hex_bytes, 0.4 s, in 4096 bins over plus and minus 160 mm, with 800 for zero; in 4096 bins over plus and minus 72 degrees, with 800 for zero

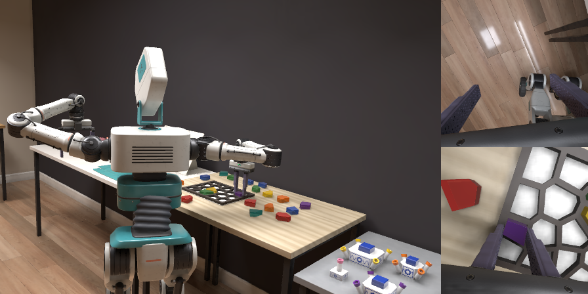R 137 621 1992, 0 100 -1, -83 0 56, 41. L -672 429 1852, 0 100 0, 87 0 50, 128. Base. Camera 656, 1 19 98, 100 -5 0

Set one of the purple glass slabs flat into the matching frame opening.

80180182A80080080078E800800800800800800000800800800
